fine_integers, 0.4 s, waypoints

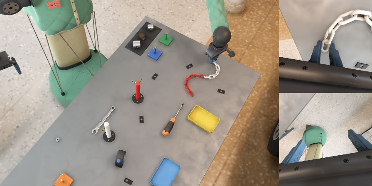R 526 -367 336, 0 0 -100, 0 -100 0, 110. L 687 628 13, 0 0 -100, 13 -99 0, 20. Base. Camera 1349 -173 1397, -42 22 -88, 45 89 1
52573,-36688,33580,31406,5,-27,11000,68732,62797,1255,-31310,-2122,-19,1982,0,0,0

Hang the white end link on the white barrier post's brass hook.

52575,-36648,33584,31406,4,-15,11000,69286,61752,4454,-31334,-1922,-8,0,0,0,1
